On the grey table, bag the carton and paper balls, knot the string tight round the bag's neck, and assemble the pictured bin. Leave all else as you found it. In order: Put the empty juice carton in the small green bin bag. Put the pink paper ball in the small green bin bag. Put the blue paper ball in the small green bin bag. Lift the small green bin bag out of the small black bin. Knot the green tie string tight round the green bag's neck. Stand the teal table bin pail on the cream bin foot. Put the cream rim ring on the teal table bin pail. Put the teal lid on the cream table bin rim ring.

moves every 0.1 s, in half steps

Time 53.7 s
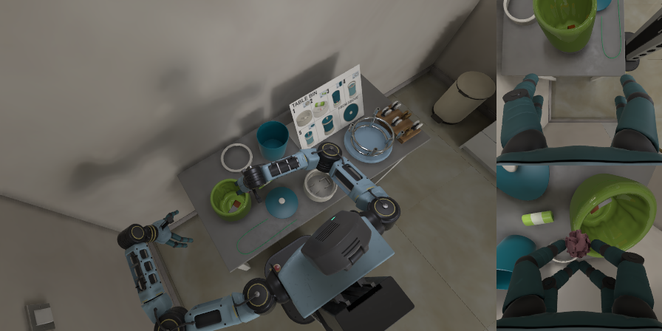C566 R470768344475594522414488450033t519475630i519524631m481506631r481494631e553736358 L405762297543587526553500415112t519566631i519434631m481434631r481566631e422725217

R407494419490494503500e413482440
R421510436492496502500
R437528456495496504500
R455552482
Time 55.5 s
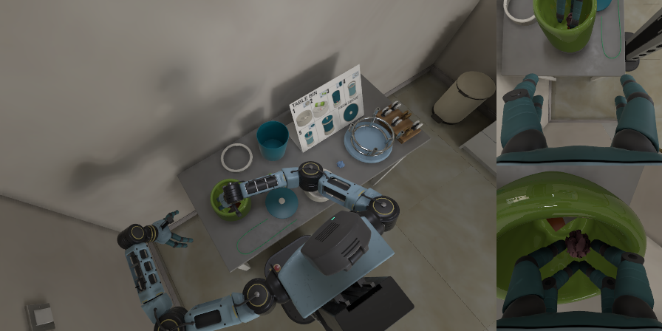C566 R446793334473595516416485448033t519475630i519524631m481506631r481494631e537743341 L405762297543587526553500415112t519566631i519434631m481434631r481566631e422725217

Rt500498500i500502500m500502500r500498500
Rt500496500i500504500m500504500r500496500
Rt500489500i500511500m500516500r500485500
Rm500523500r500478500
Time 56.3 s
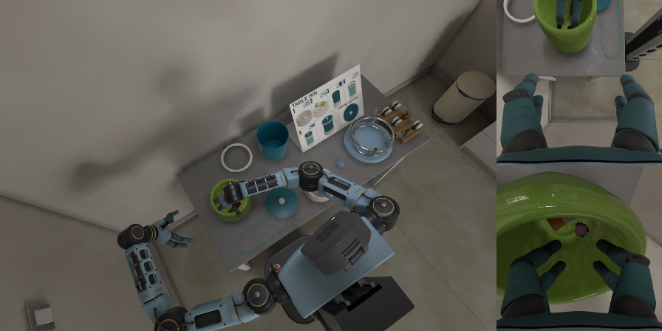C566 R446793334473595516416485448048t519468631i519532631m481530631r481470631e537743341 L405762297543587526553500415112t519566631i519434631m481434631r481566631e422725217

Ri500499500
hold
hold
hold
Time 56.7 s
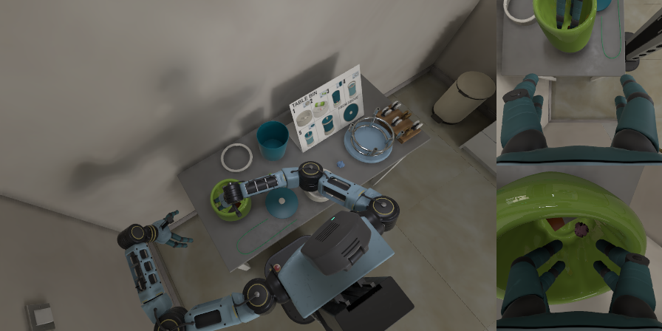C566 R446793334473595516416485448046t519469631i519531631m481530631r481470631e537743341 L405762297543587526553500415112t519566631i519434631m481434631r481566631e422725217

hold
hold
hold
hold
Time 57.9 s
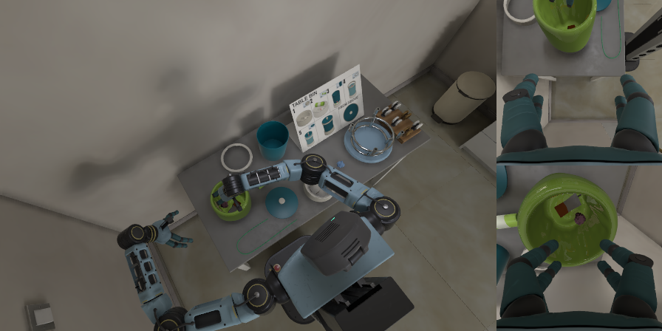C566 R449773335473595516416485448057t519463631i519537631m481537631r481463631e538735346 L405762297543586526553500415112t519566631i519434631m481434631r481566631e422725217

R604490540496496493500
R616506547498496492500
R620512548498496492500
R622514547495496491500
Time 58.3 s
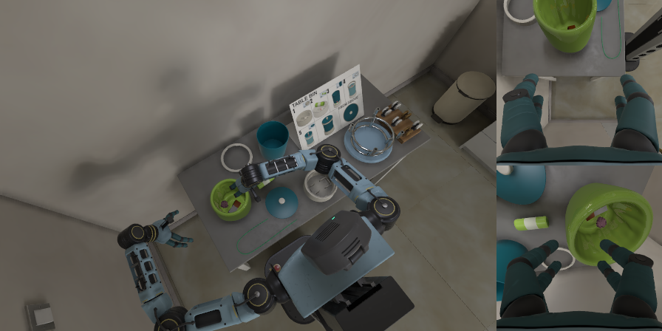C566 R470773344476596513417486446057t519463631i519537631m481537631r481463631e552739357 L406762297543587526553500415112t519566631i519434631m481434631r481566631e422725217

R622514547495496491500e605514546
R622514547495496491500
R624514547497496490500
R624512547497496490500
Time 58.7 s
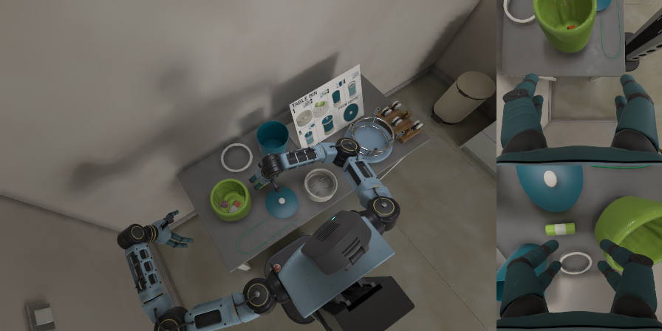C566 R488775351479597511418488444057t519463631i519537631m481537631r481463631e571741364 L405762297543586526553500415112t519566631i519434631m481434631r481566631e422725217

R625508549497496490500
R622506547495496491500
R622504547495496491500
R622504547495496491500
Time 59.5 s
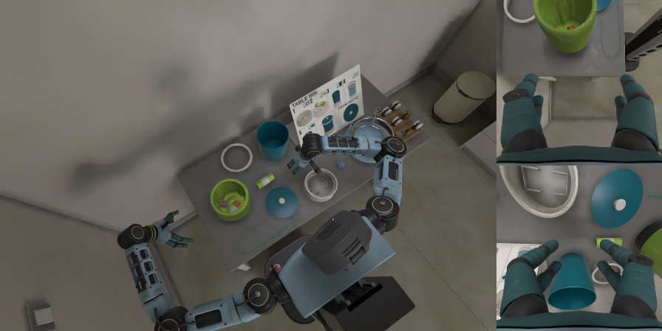C566 R532777369488599506421494439057t519463631i519537631m481537631r481463631e612739363 L406762297543586526553500415112t519566631i519434631m481434631r481566631e422725217

R616536545497496490500
R611544544496496493500
R608554541498496492500
R607558539498496492500
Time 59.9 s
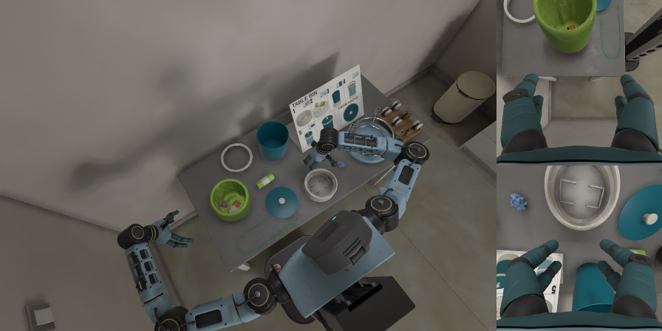C566 R551785377492600503422496437057t519463631i519537631m481537631r481463631e628735355 L406762297543587526553500415112t519566631i519434631m481434631r481566631e422725217

R606562540498496492500
R606562540498496492500
R606562540498496492500
R606562540498496492500
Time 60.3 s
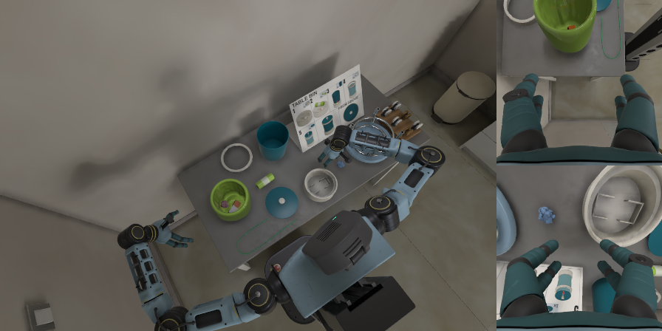C566 R570797384496600501424497435057t519463631i519537631m481537631r481463631e637731347 L406762297543587526553500415112t519566631i519434631m481434631r481566631e422725217

R606562540498496492500
R599560538498496492500
R570542525
R537520512
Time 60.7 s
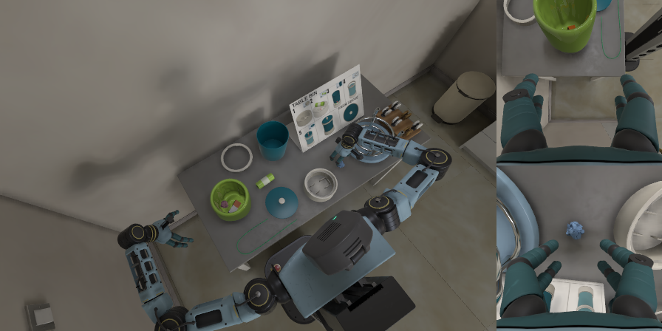C566 R585806391499600499425499434057t519463631i519537631m481537631r481463631e641728343 L406762297543587526553500415112t519566631i519434631m481434631r481566631e422725218

hold
hold
R499498498
hold
hold
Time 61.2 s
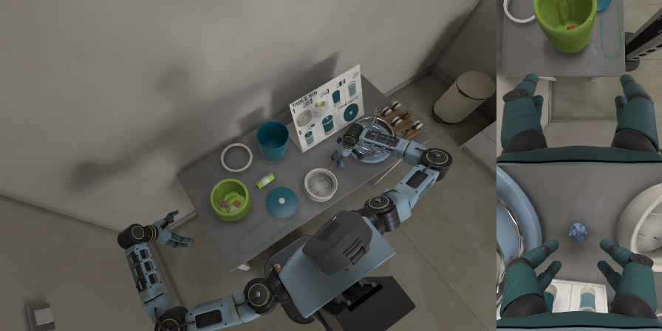C566 R585806391500600500425500434057t519463631i519537631m481537631r481463631e641728343 L406762297543587526553500415112t519566631i519434631m481434631r481566631e422725218

hold
R499500498
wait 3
R498526501500498500500t500501500i500499500m500499500
R497552503t500504500i500494500m500494499r500506499
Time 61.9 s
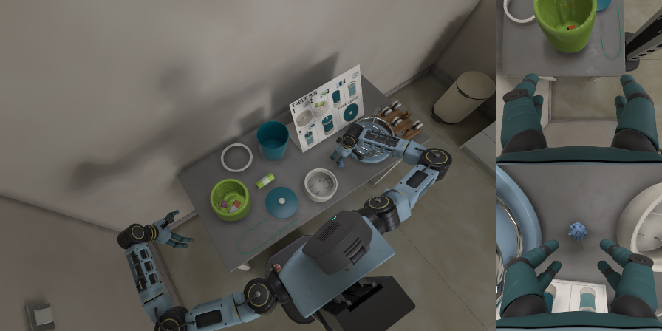C566 R585806391500600500425500434057t519463631i519537631m481537631r481463631e641729344 L406762297543587526553500415112t519566631i519434631m481434631r481566631e422725218

R497568503t500502500i500498500m500497500r500502500
R498568501t500504500i500495500m500495500r500506500
R499562498502500499500t500500501i500501500m500501500r500499500
R501556498i500501500m500501500r500499500
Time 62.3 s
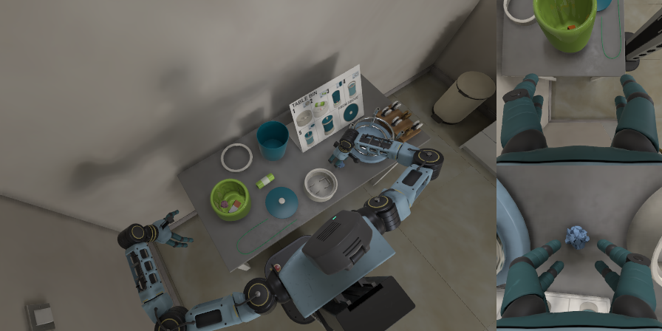C566 R584819391500600499426499433050t519467631i519533631m481533631r481467631e638734346 L406762297543587526553500415112t519566631i519434631m481434631r481566631e422725218

R501538498t500499500
hold
hold
hold
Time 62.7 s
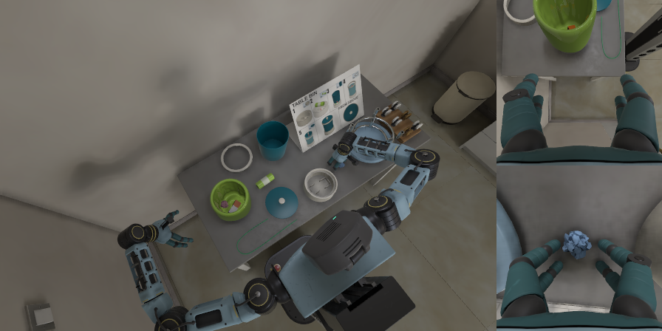C566 R585824391500600500426500433052t519466631i519534631m481534631r481466631e637736346 L406762297543587526553500415112t519566631i519434631m481434631r481566631e422725217

hold
Rt500505500i500495500m500495500r500505500
hold
Rt500505500i500495500m500495500r500505500
Rt500505500i500495500m500495500r500505500
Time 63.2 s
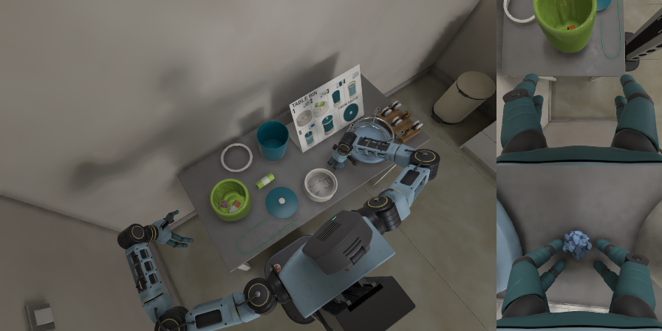C566 R585824391500600500426500433045t519470631i519531631m481530631r481469631e637736346 L406762297543587526553500415112t519566631i519434631m481434631r481566631e422725218

Rt500505500i500495500m500495500r500505500
Rt500505500i500495500m500495500r500505500
Rt500505500i500495500m500495500r500505500
Rt500499500i500501500m500495500r500505500
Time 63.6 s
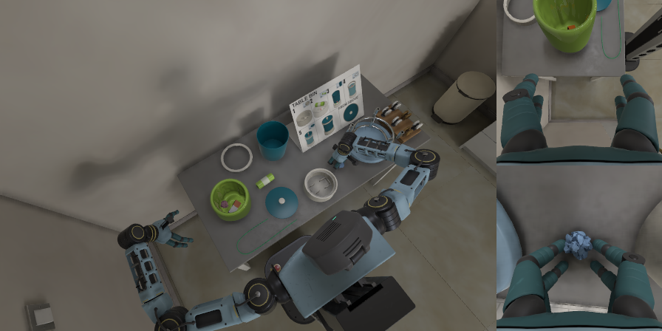C566 R585824391500600500426500433034t519476631i519526631m481524631r481475631e637736346 L406762297543587526553500415112t519566631i519434631m481434631r481566631e422725218

Rm500495500r500505500
Rm500495500r500505500
Rm500495500r500505500
Rm500495500r500505500
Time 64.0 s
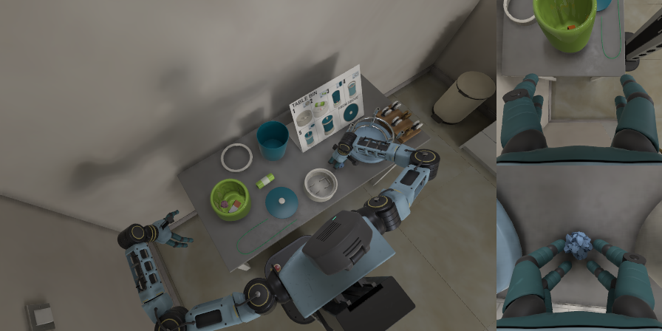C566 R585824391500600500426500433037t519474631i519527631m481519631r481481631e637736346 L406762297543587526553500415112t519566631i519434631m481434631r481566631e422725218

Rm500495500r500505500
Rm500495500r500505500
Rm500495500r500505500
Rm500495500r500505500
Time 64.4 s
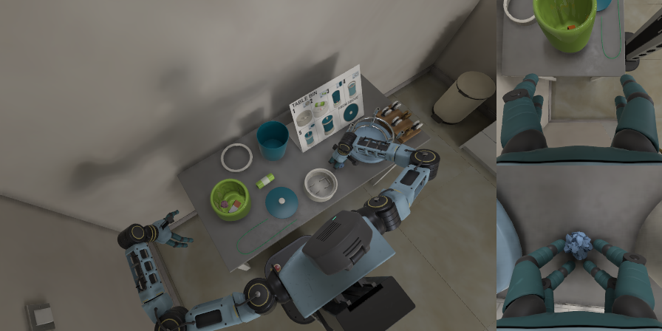C566 R585824391500600500426500433038t519474631i519528631m481513631r481487631e637736346 L406762297543587526553500415112t519566631i519434631m481434631r481566631e422725218

Rm500495500r500505500
Rm500495500r500505500
Rm500495500r500505500
Rm500495500r500505500
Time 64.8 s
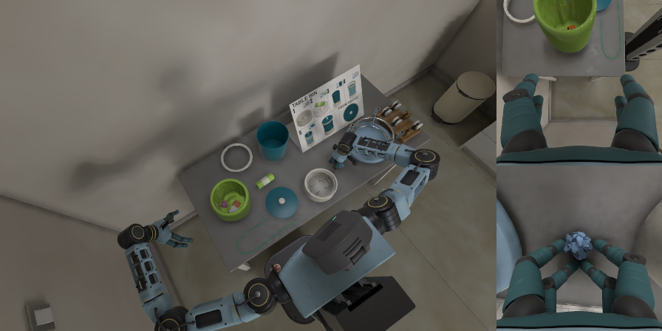C566 R585824391500600500426500433038t519474631i519528631m481508631r481492631e637736346 L406762297543587526553500415112t519566631i519434631m481434631r481566631e422725218

Rt500504499i500494499m500496498r500504498
Rt500505500i500495500m500497500r500503500
Ri500495500
Rt500501500i500498500m500497499r500503499
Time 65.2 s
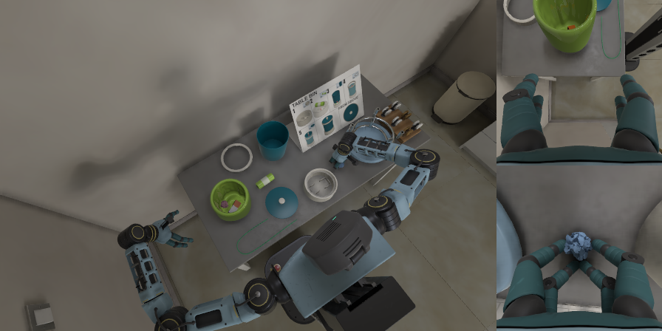C566 R585824391500600500426500433032t519477631i519525631m481507632r481493632e637736346 L406762297543587526553500415112t519566631i519434631m481434631r481566631e422725218

Rt500503499i500492498m500492496r500508496
Rt500504498i500491497m500491495r500509495
Rt500506498i500490497m500490495r500510495
Rr500510496
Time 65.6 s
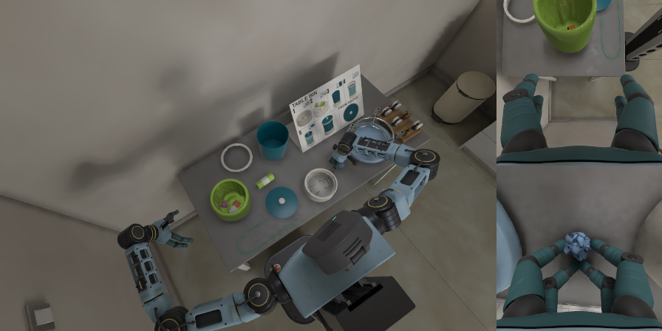C566 R585824391500600500426500433030t519477630i519523631m481506631r481494631e637736346 L406762297543587526553500415112t519566631i519434631m481434631r481566631e422725218

Rt500505499i500492498m500490496
hold
hold
R495458497500498500500
R485418492
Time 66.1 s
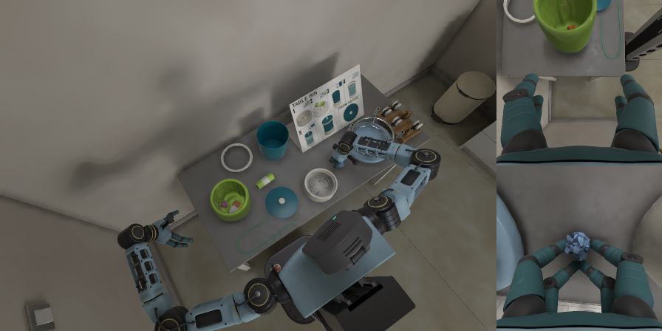C566 R584820391500600500426500433029t519478630i519523631m481506632r481494632e637735346 L406762297543587526553500415112t519566631i519434631m481434631r481566631e422725218

R459400481502496501500
R434408467503494503500
R412418457504492505500
R403424456504492505500e480504523
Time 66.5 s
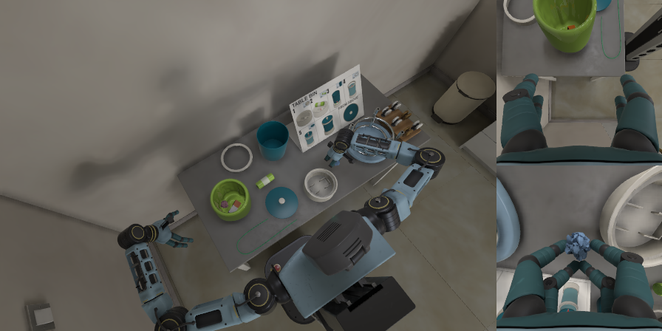C566 R574806387499600502428500430028t519479630i519523631m481506632r481494632e638732346 L406762297543587526553500415112t519566631i519434631m481434631r481566631e422725218

R401426454504492505500
R403424454504492505500
R402424452502492506500
R402426452502492508500
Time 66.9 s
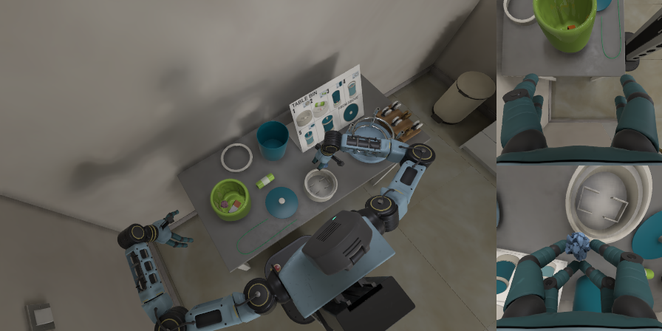C566 R555791377495600504432500427028t519479630i519523631m481506632r481494632e632734352 L406762297543587526553500415112t519566631i519434631m481434631r481566631e422725218

R402432452502492508500
R400438452504490507500
R396450451504490505500
R392462451504492505500
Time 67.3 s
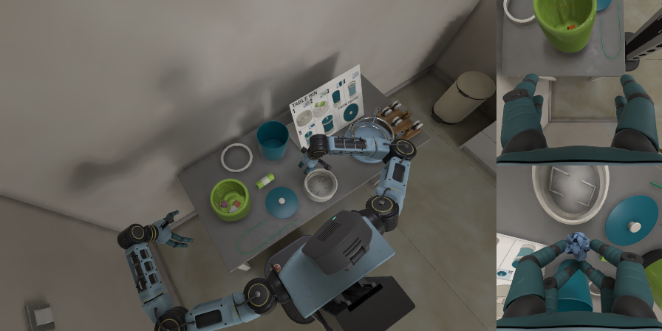C566 R537781369492599506436499423028t519479630i519522631m481506632r481494632e619738359 L406762297543587526553500415112t519566631i519434631m481434631r481566631e422725218

R389478447504492507500e390518539
R385488444504492507500
R385494444504492507500
R384496445504492507500
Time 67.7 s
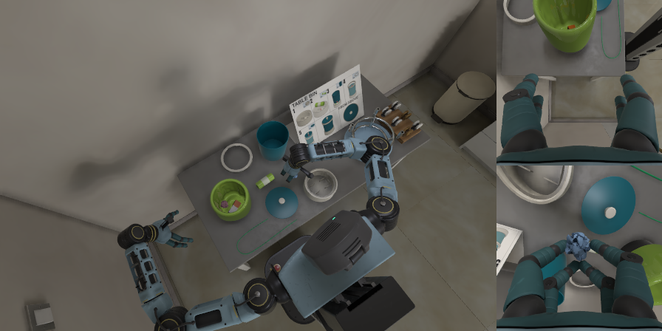C566 R516779360488599508440500420028t519479630i519522631m481506632r481494632e599741365 L405762297543587526553500415112t519566631i519434631m481434631r481566631e422725217

R384496445504492507500
R384494445504490507500
R385488444504490507500
R385482444504492507500
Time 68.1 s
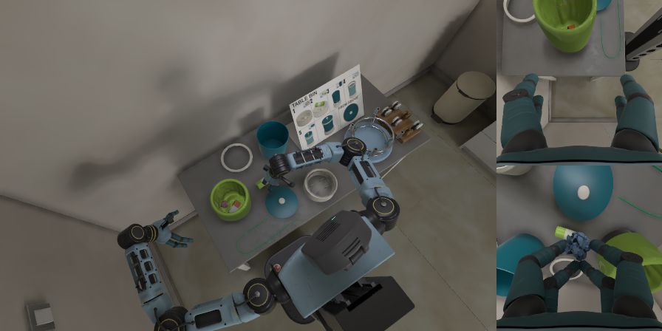C566 R495777350485598510444500417028t519479630i519522631m481506632r481494632e578743365 L405762297543587526553500415112t519566631i519434631m481434631r481566631e422725217

R386478446505492509500
R386474446505492509500
R386472446505492509500
R386472446504492507500
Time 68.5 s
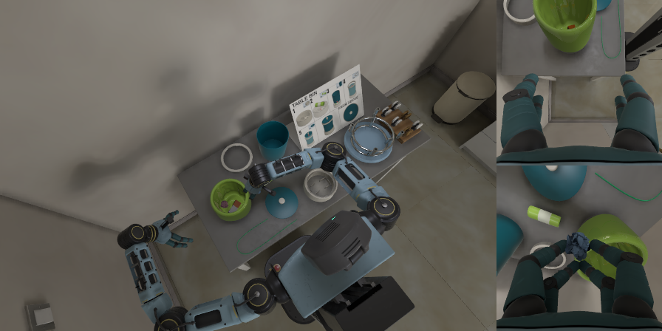C566 R475773340481597512448500415027t519479630i519522631m481506632r481494632e558740360 L405762297543587526553500415112t519566631i519434631m481434631r481566631e422725217

R386472446504490507500
R389476449504490507500
R405492461504492507500
R426516474
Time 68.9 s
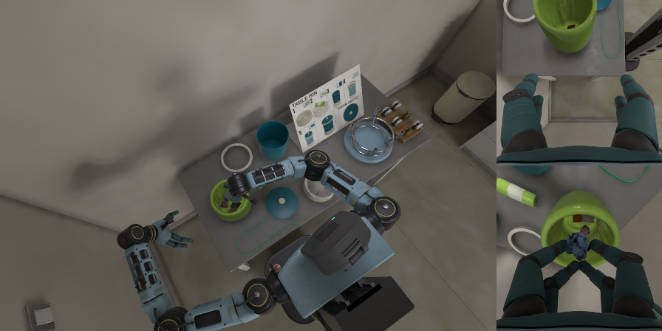C566 R458770332478597513452501412027t519479630i519522631m481506632r481494632e541735349 L405762297543587526553500415112t519566631i519434631m481434631r481566631e422725217

R450544492502498506500
R468566503
R479580513
R481584514e494526485
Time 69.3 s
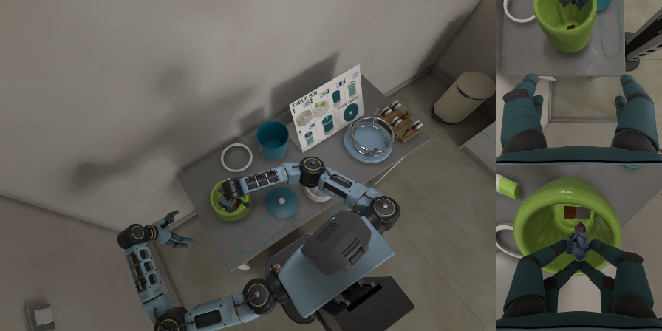C566 R449781332477596513453500412027t519479630i519522631m481506632r481494632e536737344 L405762297543587526553500415112t519566631i519434631m481434631r481566631e422725217

R482586516
R483582513
R490558509
hold
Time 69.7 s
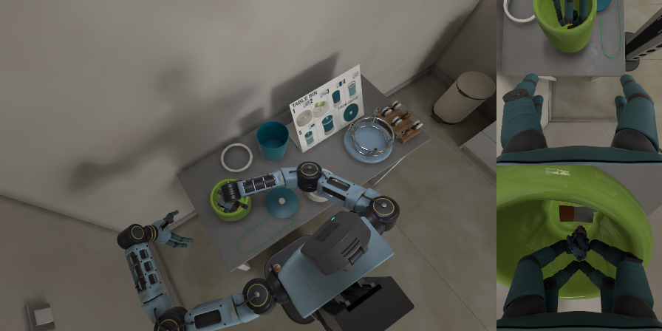C566 R446794333476596513453500412027t519479630i519522631m481506632r481494632e535741340 L405762297543587526553500415112t519566631i519434631m481434631r481566631e422725217

hold
hold
hold
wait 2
R504498501
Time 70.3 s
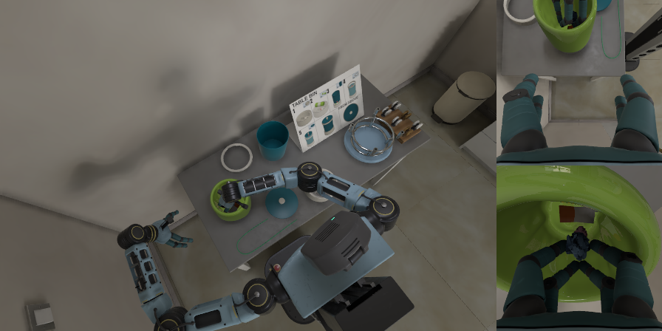C566 R446794334476596513453500412027t519479630i519522631m481506632r481494632e535742340 L405762297543587526553500415112t519566631i519434631m481434631r481566631e422725217

R507498502
hold
hold
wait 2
Rt500502500i500496499m500495498r500505498
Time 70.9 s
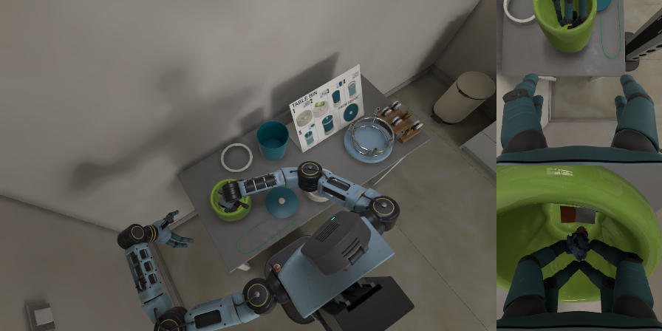C566 R447794334476596513453500412027t519479630i519522631m481506632r481494632e536742341 L405762297543587526553500415112t519566631i519434631m481434631r481566631e422725217

Rt500499500i500499500m500499500r500499500
Rt500498500i500502500m500502500r500498500
Rt500496500i500505500m500504500r500496500
Rt500490500i500511500m500516499r500485499
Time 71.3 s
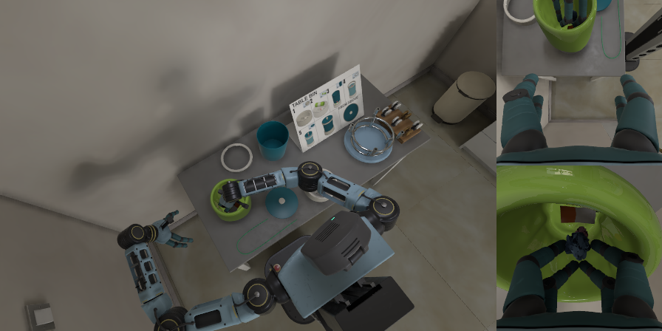C566 R447794334476596513453500412032t519476631i519524631m481508632r481492632e536742341 L405762297543587526553500415112t519566631i519434631m481434631r481566631e422725217

Rt500488500i500512500m500523499r500478499
Rt500494500i500506500
Rt500501500i500499500
hold
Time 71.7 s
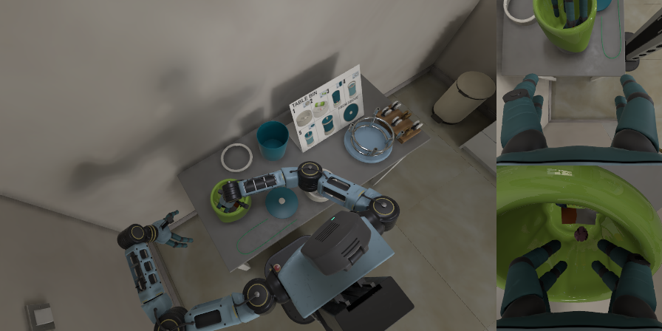C566 R447794334476596513453500412051t519467631i519533631m481527631r481473631e536742341 L405762297543587526553500415112t519566631i519434631m481434631r481566631e422725217

hold
hold
hold
hold
hold
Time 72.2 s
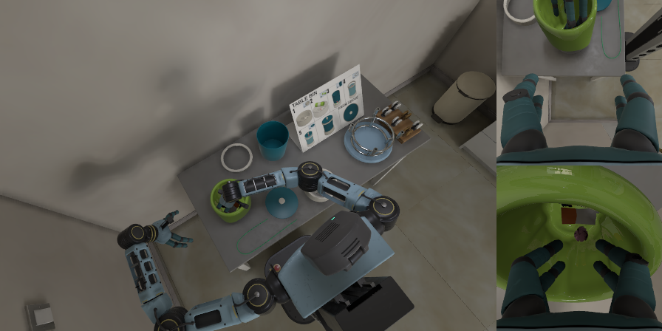C566 R447794334476596513453500412045t519470631i519531631m481531631r481470631e536742341 L405762297543587526553500415112t519566631i519434631m481434631r481566631e422725217

hold
R504460499t500503500i500497500m500497500r500503500 Lt500497500i500504500m500504500r500496500
R504420499t500502500i500496500m500496500r500504500 L507502504t500488500i500512500m500512500r500488500
R504392499t500505500i500491499m500491499r500509499 L526520524t500488500i500512500m500512500r500488500
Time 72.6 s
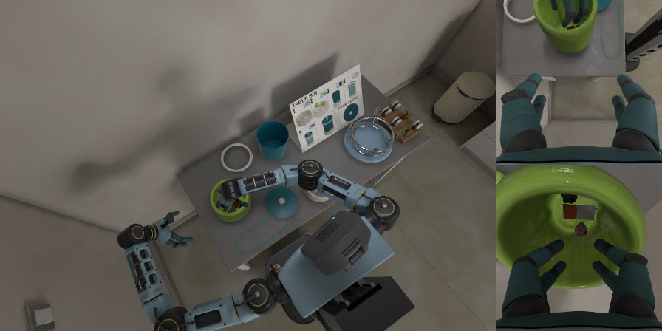C566 R447789334476596513453500412041t519472631i519529631m481529631r481471631e536740342 L406762297543587526553500415107t519562631i519438631m481438631r481562631e422725217

R506392500t500501500i500498500m500498500r500502500 L546542549t500489500i500511500m500511500r500489500
R516412506496510495500t500505500i500494499m500494499r500506499 L559556566t500489500i500511500m500511500r500489500
R526438511493520492500t500501500i500501500m500501500r500499500 L565562573t500489500i500511500m500511500r500489500
R536462516490528488500 L568564574t500489500i500511500m500511500r500489500
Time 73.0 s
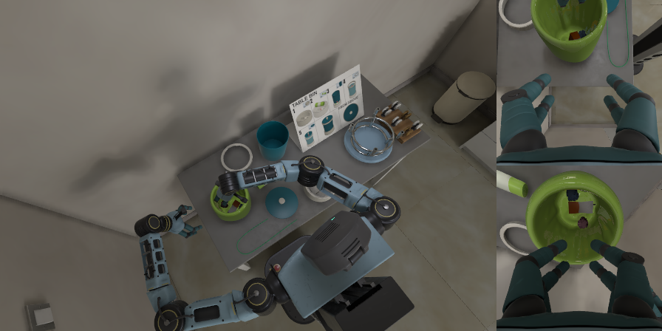C566 R449772335479597512447500415033t519475631i519524630m481524630r481476630e535733343 L415772308543587526553499415075t519545631i519454631m481454631r481546631e421728222

R541476519488532487500 L564560569t500489500i500511500m500511500r500489500
R544482520486534487500i500502501 L546540549t500489500i500511500m500511500r500489500
R546486520485536486500 L526520524t500489500i500511500m500511500r500489500
R546486522487536485500t500499500e512488513 Lt500490500i500512500m500512500r500488500
